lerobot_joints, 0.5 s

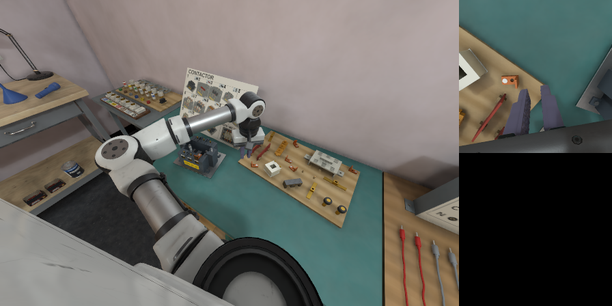R joints -72 96 83 116 82 94 107, 665 108 86, 0 1 -100, -49 87 1, 16. Torso joints 609. Base. Head 20 47. Camera 245 27 551, 64 23 -73, 34 -94 0
{"j1.pos": -72.3, "j2.pos": 95.7, "j3.pos": 82.9, "j4.pos": 115.5, "j5.pos": 82.0, "j6.pos": 94.3, "j7.pos": 107.1, "grip.pos": 14, "t1.pos": 609.5, "forward.pos": 0.0, "left.pos": 0.0, "turn_left.pos": 0.0, "pan.pos": 19.8, "tilt.pos": 47.0}

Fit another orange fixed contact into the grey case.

{"j1.pos": -68.0, "j2.pos": 93.4, "j3.pos": 86.0, "j4.pos": 114.9, "j5.pos": 85.2, "j6.pos": 92.2, "j7.pos": 114.6, "grip.pos": 14, "t1.pos": 609.5, "forward.pos": 0.0, "left.pos": 0.1, "turn_left.pos": 0.0, "pan.pos": 19.7, "tilt.pos": 47.0}
